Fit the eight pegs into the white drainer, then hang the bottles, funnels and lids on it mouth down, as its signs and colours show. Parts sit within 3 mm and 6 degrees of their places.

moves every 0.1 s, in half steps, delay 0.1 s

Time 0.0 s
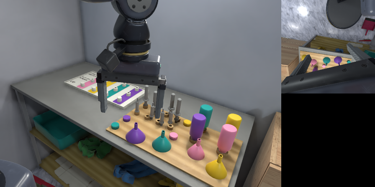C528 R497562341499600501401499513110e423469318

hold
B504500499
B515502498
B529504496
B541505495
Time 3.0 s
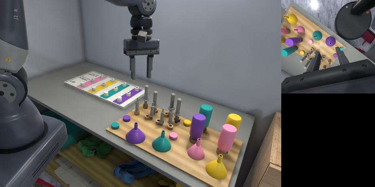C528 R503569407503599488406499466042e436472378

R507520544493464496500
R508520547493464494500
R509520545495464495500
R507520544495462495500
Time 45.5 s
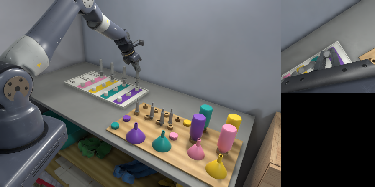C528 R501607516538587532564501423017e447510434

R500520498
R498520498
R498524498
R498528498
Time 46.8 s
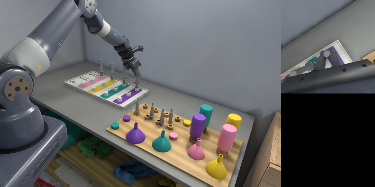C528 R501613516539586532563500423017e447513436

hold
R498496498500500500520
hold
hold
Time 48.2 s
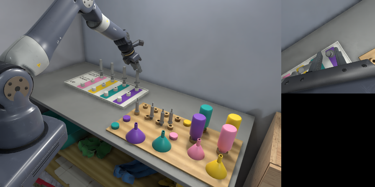C528 R501603516539586533564501423037e446508433

R500482453497506503500
R502502425497510505500
R503512402495512505500
R502516394494512507500
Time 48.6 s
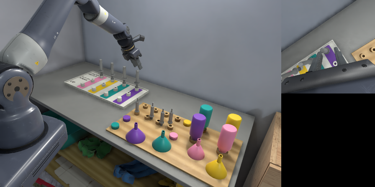C528 R501598506538588529560501420037e445500427

R503518392494512507500
R502516394494512507500
R501518392494514507500
R501518390496514507500
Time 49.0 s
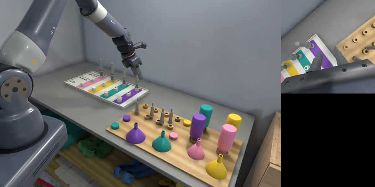C528 R502602480536591521552500414037e446491415

R501516392496514507500
R501516402494512507500
R499516420494510507500
R500524445
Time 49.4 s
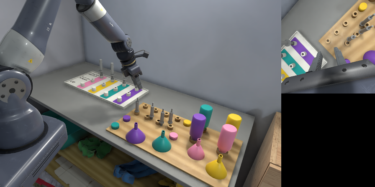C528 R502606461533593516544500410037e448487409

R500530471500502502500
R500522490
hold
hold
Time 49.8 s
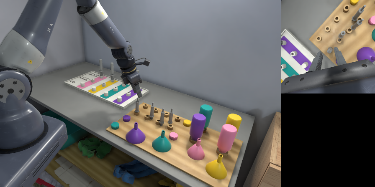C528 R502611453531594514542500409037e450488408

hold
hold
R500500500
R500500502
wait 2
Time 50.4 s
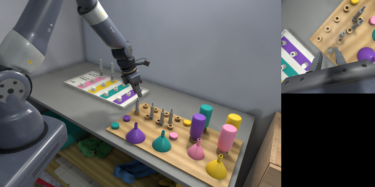C528 R502611453531594514542500409037e450488408

hold
R498522498
R498546498
R498558498
R500556498
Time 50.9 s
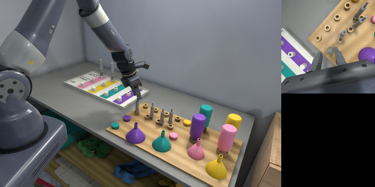C528 R502616453531594514542500409037e452491410

R500544498
R500532498
R498516500
R498504500
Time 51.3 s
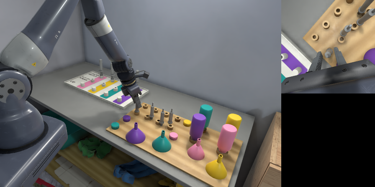C528 R502626453531594514541500409037e457497415

hold
R500498498500500500463
hold
hold
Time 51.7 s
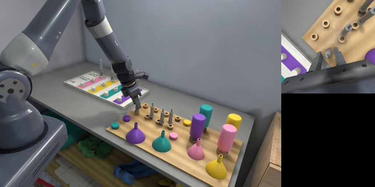C528 R502627453531594514541500409033e457498415

hold
hold
hold
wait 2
R498480500
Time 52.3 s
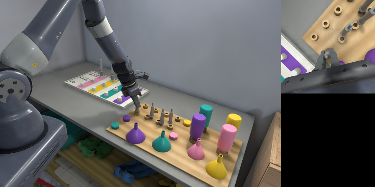C528 R502627453531594514541500409015e457498415

R498462500
R493452505
R484454517500496500500
R464466541500490500500
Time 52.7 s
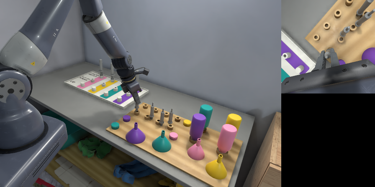C528 R501620454531594514542500409015e454493413

R444480568500484500500
R431492581500482500500
R424496586500480500500
R427496584500480500500
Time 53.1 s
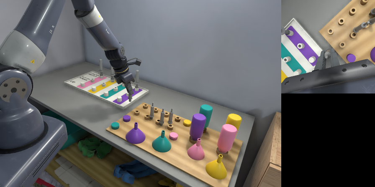C528 R490616467530594517551500414015e446492416

R426496586502480502500
R426498588502480502500
R426496586502480500500
R426496586500478500500
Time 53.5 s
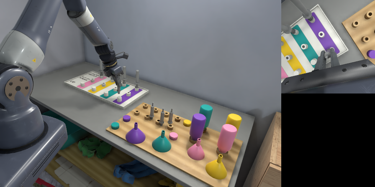C528 R474615486526594521563500422015e438495424

R427496584500480500500
R426496586502480500500
R427496584502480500500
R427496584500480500500
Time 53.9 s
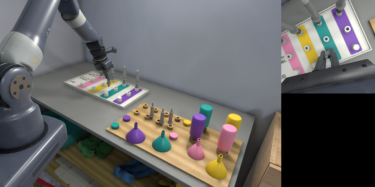C528 R456614508523594526576500435015e427501434

R424496586500480500500
R429496585502480500500
R427496584502478500500
R432498579502480500500
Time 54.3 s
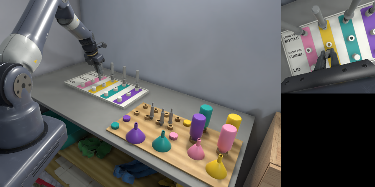C528 R442614524519594528584500445015e422508441

R437504572502482502500
R457516550500488502500
R476524526500494500500
R492516509
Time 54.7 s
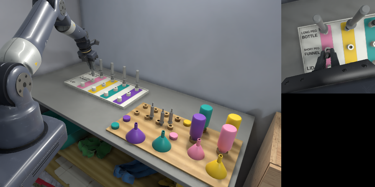C528 R428616540514594530590500457015e416520448

hold
hold
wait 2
R500498498
hold
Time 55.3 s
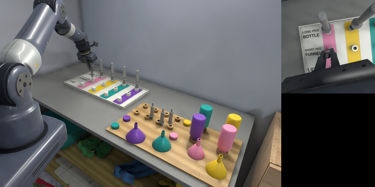C528 R427618541514594531590500457015e416522449

R501498496
hold
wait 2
R502506498502500500500
R503514497
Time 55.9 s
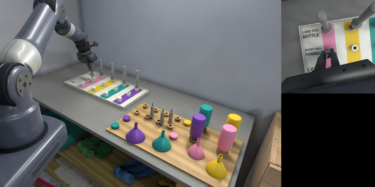C528 R427618541514594531590500457015e416522449

R501520496
R500520498
R500522498
R500524498
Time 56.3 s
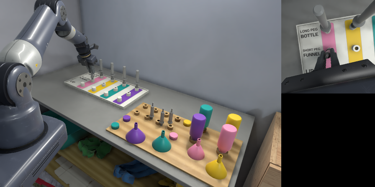C528 R427622541514594531590501457015e416524450

R500528498
R500528498
R501520496
hold
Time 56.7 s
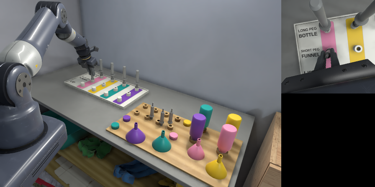C528 R427625541514594532590501457015e416526451

hold
R501508496
R501500496
R501496496
hold
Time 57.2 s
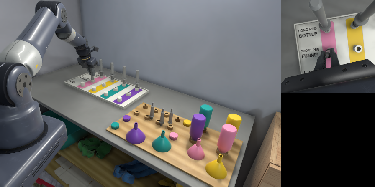C528 R427625541514594532590501457015e416526450

hold
R501496496500498500520
hold
hold
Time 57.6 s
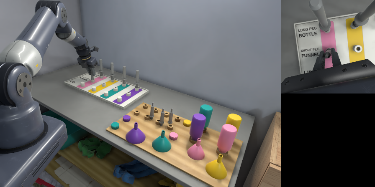C528 R427625540514594532591501458030e416525450

hold
hold
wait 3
R500470500
R502440498
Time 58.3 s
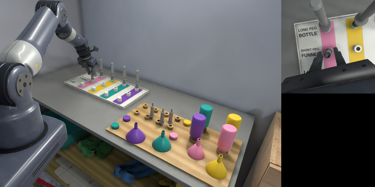C528 R427625540514594532591501458035e416525450

R505414495500502500500
R511406488500504500500
R526418473502508500500
R545448452500512500500
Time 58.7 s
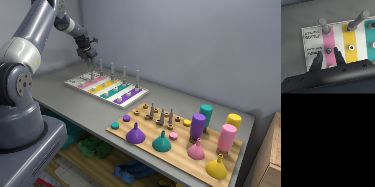C528 R428609540515594532590501457035e416516446

R563474436500516500500
R574494424502518498500
R577502416502520498500
R578502414500520498500
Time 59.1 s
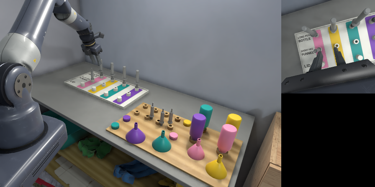C528 R441602527518593531585501447035e421503437

R580504415500522498500
R579504417500522498500
R579504417500520498500
R580504415500520498500
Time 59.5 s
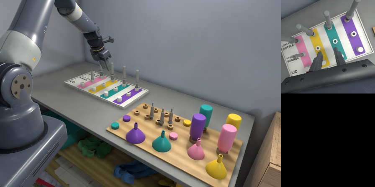C528 R458603509524593528575501434035e428495429

R578504414500522498500
R577502418502522498500
R579502417500520498500
R577502416500520498500
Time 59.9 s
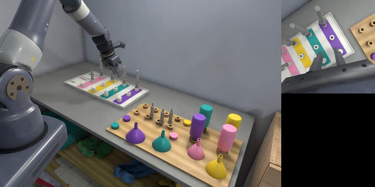C528 R476604491530592525564501423035e435491421

R577504416500520498500
R575504418500522498500
R577504416500522498500
R577504416500520498500
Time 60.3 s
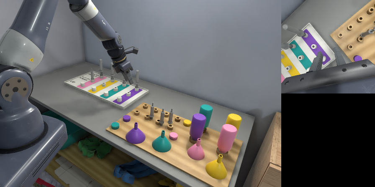C528 R493605473534592521551501414035e443488414

R577504416500520498500
R577504416499520496500
R572504421499520496500
R565506428500518498500
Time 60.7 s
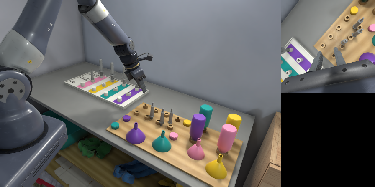C528 R512607452539591515535500406035e453488405

R543516452500512498500
R524526473500508500500
R508520490
hold
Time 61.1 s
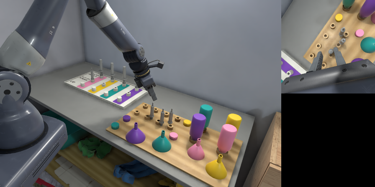C528 R520611443540591512527500404035e458490404

hold
hold
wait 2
R498500502
hold
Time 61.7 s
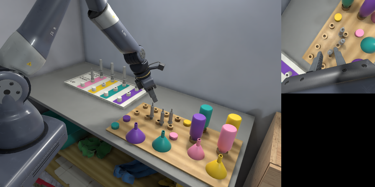C528 R520611443540591512527500404035e458490404

hold
hold
R498522498
R500546498
